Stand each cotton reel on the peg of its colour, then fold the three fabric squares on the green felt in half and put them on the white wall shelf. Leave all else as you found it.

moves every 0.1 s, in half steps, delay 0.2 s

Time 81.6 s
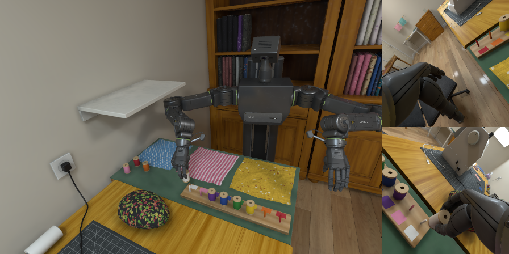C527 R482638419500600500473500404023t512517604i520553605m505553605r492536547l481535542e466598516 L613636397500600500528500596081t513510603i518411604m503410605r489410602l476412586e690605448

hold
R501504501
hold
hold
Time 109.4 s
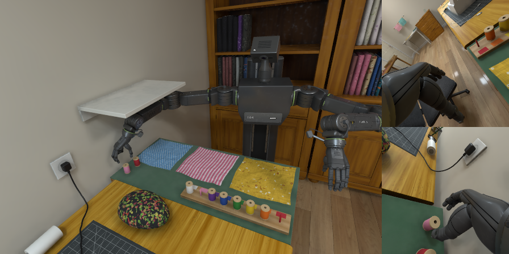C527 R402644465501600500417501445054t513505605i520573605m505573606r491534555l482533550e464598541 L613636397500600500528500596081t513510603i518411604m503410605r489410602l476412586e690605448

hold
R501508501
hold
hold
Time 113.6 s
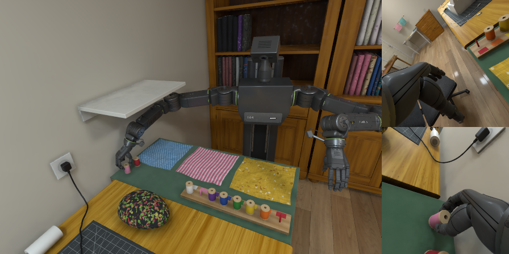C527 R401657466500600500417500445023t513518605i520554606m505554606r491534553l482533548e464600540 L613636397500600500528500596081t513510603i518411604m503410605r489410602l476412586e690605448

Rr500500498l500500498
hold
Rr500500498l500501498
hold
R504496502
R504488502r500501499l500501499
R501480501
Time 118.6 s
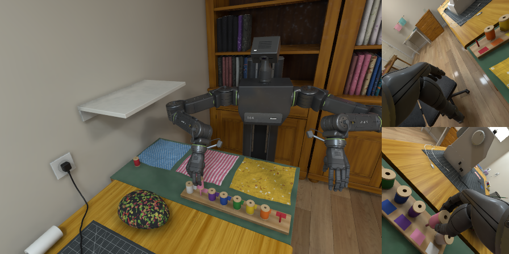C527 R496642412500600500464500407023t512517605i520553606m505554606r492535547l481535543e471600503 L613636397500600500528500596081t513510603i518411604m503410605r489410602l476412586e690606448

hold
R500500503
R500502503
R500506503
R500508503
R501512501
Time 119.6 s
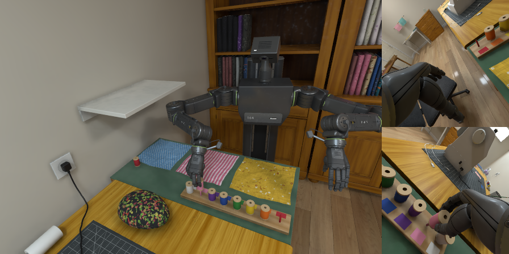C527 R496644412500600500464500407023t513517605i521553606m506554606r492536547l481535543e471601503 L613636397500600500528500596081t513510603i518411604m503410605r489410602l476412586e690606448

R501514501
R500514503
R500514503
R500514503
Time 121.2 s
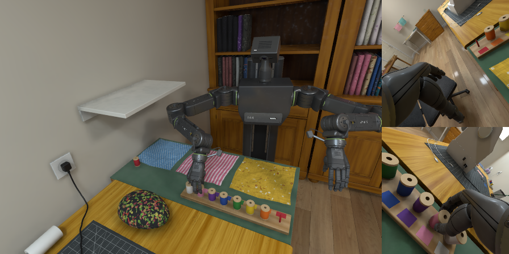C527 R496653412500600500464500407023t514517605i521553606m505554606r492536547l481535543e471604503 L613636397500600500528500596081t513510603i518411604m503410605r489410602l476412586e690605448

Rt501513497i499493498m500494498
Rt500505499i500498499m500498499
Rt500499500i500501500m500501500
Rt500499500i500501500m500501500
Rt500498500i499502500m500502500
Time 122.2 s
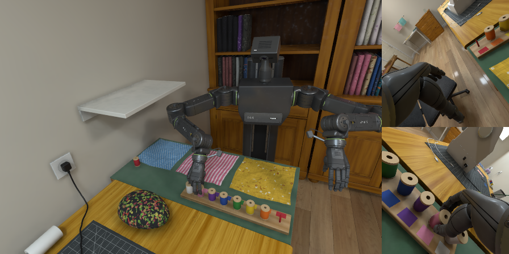C527 R496653412500600500464500407031t514514605i521557606m505558606r492536547l481535543e471604503 L613636397500600500528500596081t513510603i518411604m503410605r489410602l476412586e690605448

Rt499498500m501506500r500499506l501499505
Rt500502500
Rt500502500r500499504l501499503
Rr500500502l500500501
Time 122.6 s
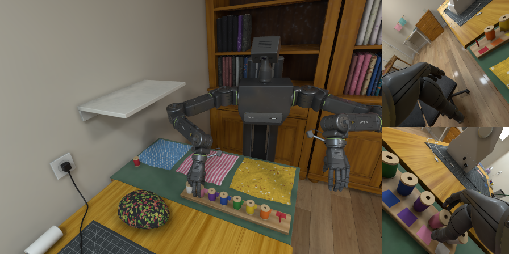C527 R496653412500600500464500407056t513504604i520573605m505572605r492534551l482533547e471604503 L613636397500600500528500596081t513510603i518411604m503410605r489410602l476412586e690605448

Rl500500501
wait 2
R501490501
R501480501
R501462501
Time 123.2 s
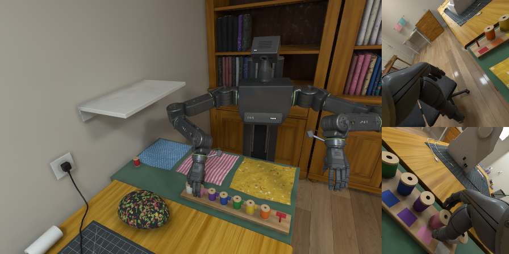C527 R496653412500600500464500407054t513506604i520573605m506573605r492534555l482533550e471604503 L613636397500600500528500596081t513510603i518411604m503410605r489410602l476412586e690605448

R497450503
R485442514
R469442526
R446454544500504500500
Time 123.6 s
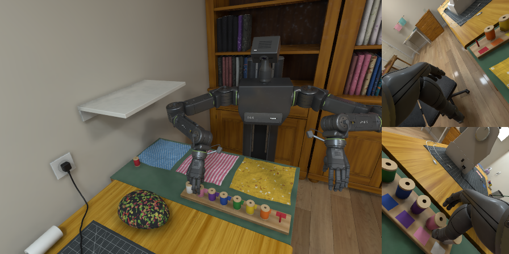C527 R496648412500600500464500407054t513506604i520573605m506573605r492534555l482533550e471602503 L613636397500600500528500596081t513510603i518411604m503410605r489410602l476412586e690605448

R424472562500510500500
R408488577500514500500
R399496585500518500500
R396498588501520501500
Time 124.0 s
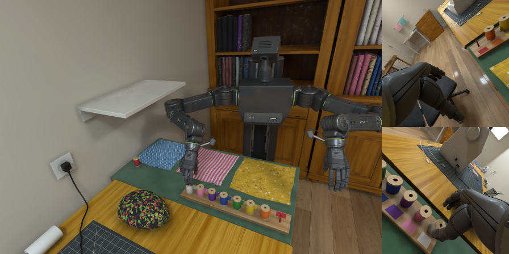C527 R488641419500600499462499408054t513506604i520573605m506573605r492534555l482533550e468600510 L613636397500600500528500596081t513510603i518411604m503410605r489410602l476412586e690605448

R393500587501520501500
R393500587503520500500
R392500589501520499500
R392498589500520500500
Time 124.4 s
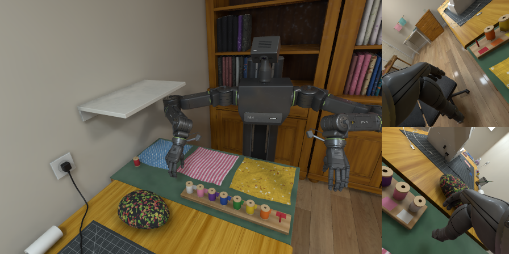C527 R471641432500600500453499412054t513506604i520573605m506573605r492534555l482533550e464599525 L613636397500600500528500596081t513510603i518411604m503410605r489410602l476412586e690605448

R393498590500520500500
R393498590500522500500
R393500590501522501500
R393498587501522501500
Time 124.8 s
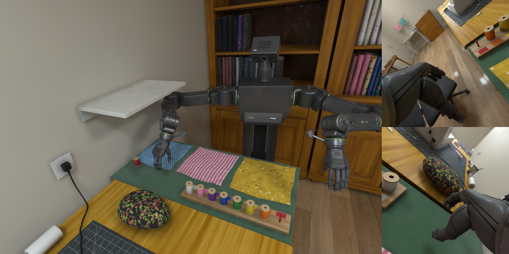C527 R455641445500600500444500417054t513506604i520573605m506573605r492534555l482533550e463598539 L613636397500600500528500596081t513510603i518411604m503410605r489410602l476412586e690605448

R393498587501520501500
R393498587500520500500
R394500589500520500500
R396500588500520500500
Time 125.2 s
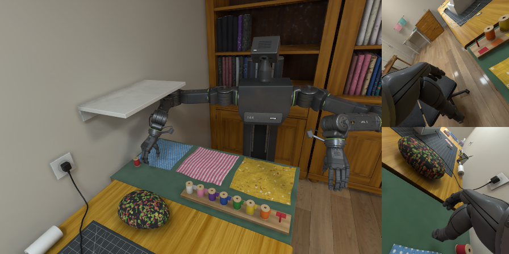C527 R436642460500600500434500425054t513506604i520573605m506573605r492534555l482533550e465596552 L613636397500600500528500596081t513510603i518411604m503410605r489410602l476412586e690605448

R400498584501518501500
R409500575501514501500
R421504567501510501500e503502519
R437514553e502504514
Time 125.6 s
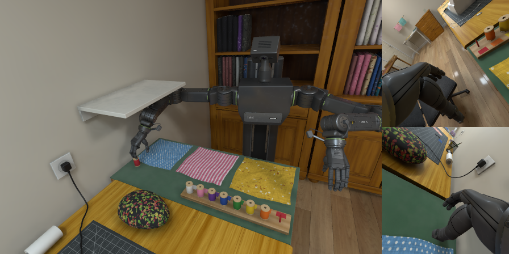C527 R422642471501600500428501431054t513506604i520573605m506573605r492534555l482533550e466595557 L613636397500600500528500596081t513510603i518411604m503410605r489410602l476412586e690605448

R454526539e501506510
R473532524
R488532514
R497522506
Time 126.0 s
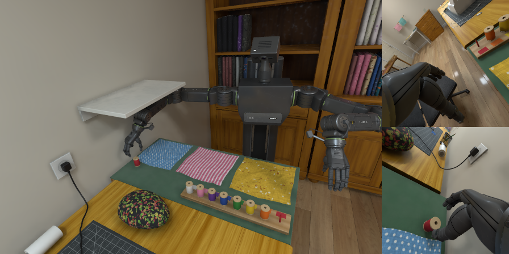C527 R412645479500600501425501433054t513506604i520573605m506573605r492534555l482533550e467596560 L613636397500600500528500596081t513510603i518411604m503410605r489410602l476412586e690606447

hold
R501504501
hold
hold
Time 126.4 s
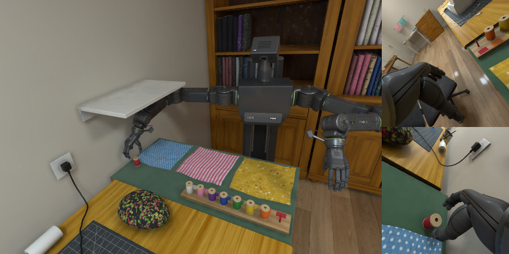C527 R411648480500600501425500433054t513506604i520573605m506573605r492534555l482533550e467596559 L613636397500600500528500596081t513510603i518411604m503410605r489410602l476412586e690606447

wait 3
R503498500
hold
hold
R503506500
R503516500
R503528500
R503536500
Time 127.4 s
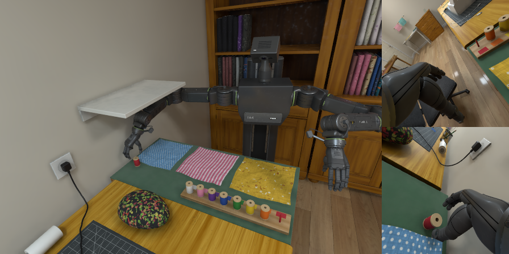C527 R411648480500600501425500433054t513506604i520573605m506573605r492534555l482533550e467596559 L613636397500600500528500596081t513510603i518411604m503410605r489410602l476412586e690606447

R503536500
R503532500
R503522503
R501512501
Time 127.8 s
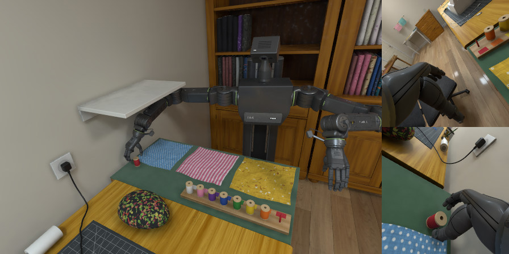C527 R411653479500600501425501433054t513506604i520573605m506573605r492534555l482533550e467596559 L613636397500600500528500596081t513510603i518411604m503410605r489410602l476412586e690606447

hold
hold
R503498500
hold
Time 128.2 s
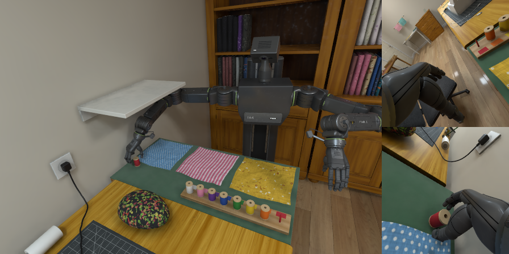C527 R411657480500600501425501433054t513506604i520573605m506573605r492534555l482533550e467596558 L613636397500600500528500596081t513510603i518411604m503410605r489410602l476412586e690606447

Rt500503500i500497500m500497500
Rt500505500i500495500m500495500
Rt500505500i500495500
Rt500505500i500495500m500495500
Rt500504500i500495500m500495500
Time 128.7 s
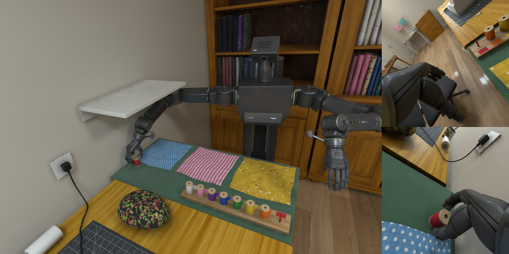C527 R411657479500600501425501433048t513509604i520570605m506569605r492534555l482533550e467596558 L613636397500600500528500596081t513510603i518411604m503410605r489410602l476412586e690606447

Rt500504500i500495500m500495500
Rt500504500i500495500m500495500
Rt500504500i500495500m500495500
Rt500504500i500495500m500495500
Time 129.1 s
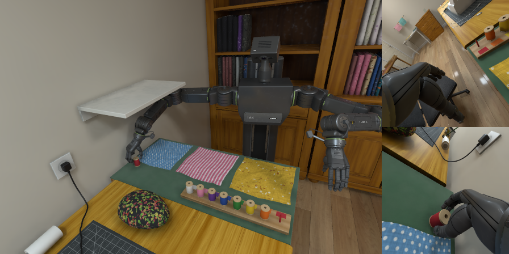C527 R411657479500600501425501433037t513514604i520564605m506564605r492534555l482533550e467596558 L613636397500600500528500596081t513510603i518411604m503410605r489410602l476412586e690606447

Rt500504500i500495500m500495500
Rt500504500i500495500m500495500
Rt500501500i500495500m500495500
Ri500499500m500499500
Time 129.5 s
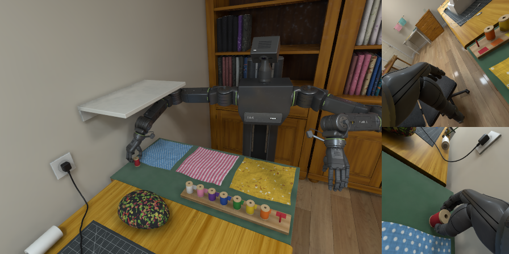C527 R411657479500600501425501433028t513518605i520558605m506558605r492534555l482533550e467596558 L613636397500600500528500596081t513510603i518411604m503410605r489410602l476412586e690606447

Rt500508498i500498499m500498498
Rt501515497i500496499m500496498r500500497l500500498
Rt501517496i499494498m499493497
Rl501500498
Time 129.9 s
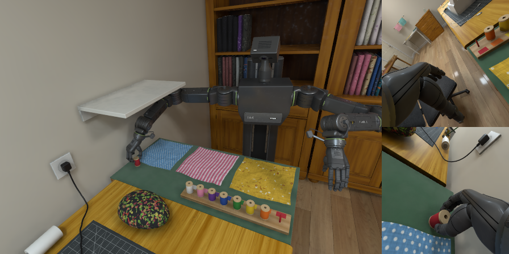C527 R411657479500600501425501433026t513518604i520557605m506557605r492534555l482533550e467596558 L613636397500600500528500596081t513510603i518411604m503410605r489410602l476412586e690606447

Ri499492498m500491497r500500498l501501498
Rr500500498
Rr500500498l500500498
hold
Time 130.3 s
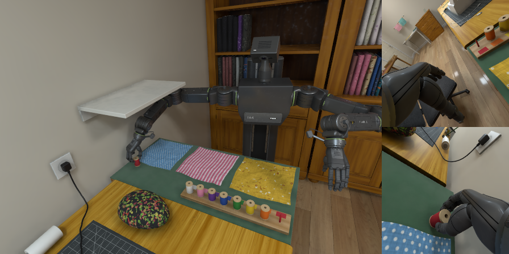C527 R411657479500600501425501433024t513520604i520556605m505557605r492534552l483534547e467596558 L613636397500600500528500596081t513510603i518411604m503410605r489410602l476412586e690606447

Rr500500498l500500498
hold
R501496501
R501490501r499501498l500501498
R501480501
R501468501
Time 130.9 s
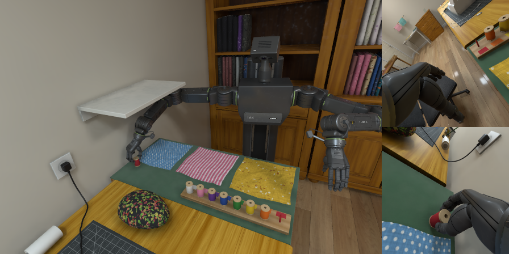C527 R411657479500600501425501433024t513520604i521556605m506557605r492534549l482534544e467596558 L613636397500600500528500596081t513510603i518411604m503410605r489410602l476412586e690606447

R501458501
R501448501
R504440502i498493498r500501499
R512432495
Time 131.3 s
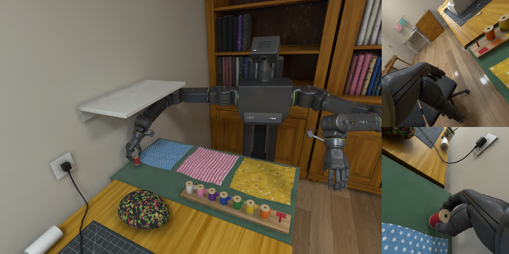C527 R411652479500600501425500433024t513520604i521556605m506557605r491535547l482535543e467596559 L613636397500600500528500596081t513510603i518411604m503410605r489410602l476412586e690606447

R523430487
R542444472
R565464459
R584480444500498500500
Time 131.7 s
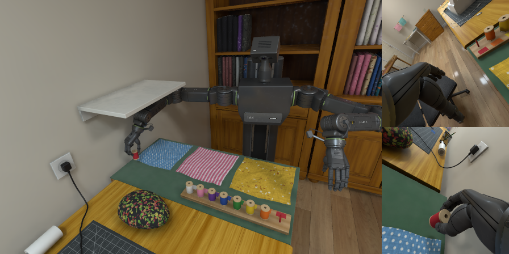C527 R412644479500600501425500433024t513520604i520556605m506557605r491536547l482535543e467595560 L613636397500600500528500596081t513510603i518411604m503410605r489410602l476412586e690606447

R598490435500494500500
R608494428500488500500
R614496426499484499500
R619496423499480499500
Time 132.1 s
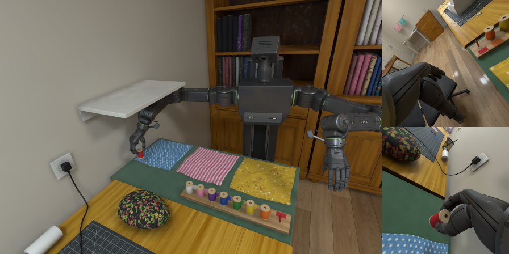C527 R423639471500600501426500433024t513520604i520556605m506557605r491536547l482535543e467595558 L613636397500600500528500596081t513510603i518411604m503410605r489410602l476412586e690606447

R621494422499480499500
R622496420500478500500
R622496420500478500500
R622496420499478499500e492504426 Le499502499
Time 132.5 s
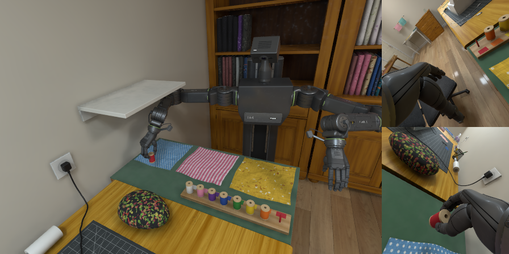C527 R440639460500600500432500426024t513520604i520556605m506557605r491536547l482535543e465596552 L613636397500600500528500596081t513510603i518411604m503410605r489410602l476412586e690606447

R622496420499478499500e494502419
R622494420499478499500e495500415
R621496422500478500500e500502408
R621496422500478500500
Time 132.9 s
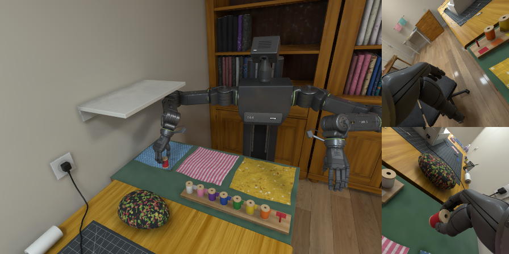C527 R459639447500600500441500419024t513520604i520556605m506557605r491536547l482535543e464597542 L613636397500600500528500596081t513510603i518411604m503410605r489410602l476412586e690606447

R621496422499480501500
R621496422497480500500
R622496420499478499500
R622496420499478499500e529500389
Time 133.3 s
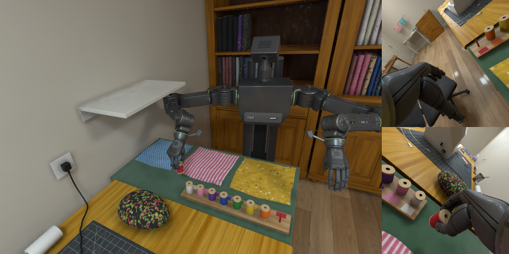C527 R479638433500600500452500413024t513520604i520556605m506557605r491536547l482535543e464598523 L613636397500600500528500596081t513510603i518411604m503410605r489410602l476412586e690606448

R622496420499478499500e534486390
R621496422499478499500e541480389
R621496422500478500500e550468392 Le499496499
R621496422499478501500e557474393
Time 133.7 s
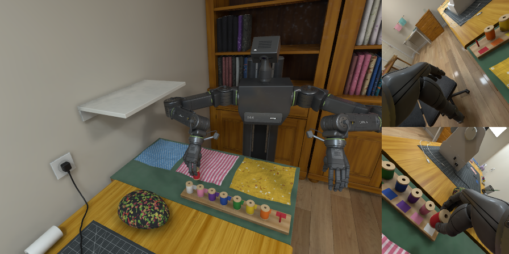C527 R495638422500600500461500408024t513520604i520556605m506557605r491536547l482535543e468598511 L613636397500600500528500596081t513510603i518411604m503410605r489410602l476412586e690606448

R621494422499480501500e565480394
R621494422497480500500e571486400
R621496422499480499500
R619496423499478499500
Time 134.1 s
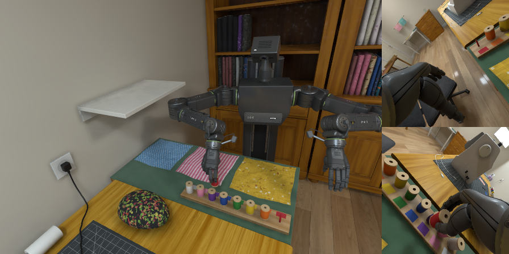C527 R514638410500600500471500404024t513520604i520556605m506557605r491536547l482535543e476594494 L613636397500600500528500596081t513510603i518411604m503410605r489410602l476412586e690605448

R618496421499478499500
R615496424497478500500
R611496428497480500500
R603496432497484500500e596502433
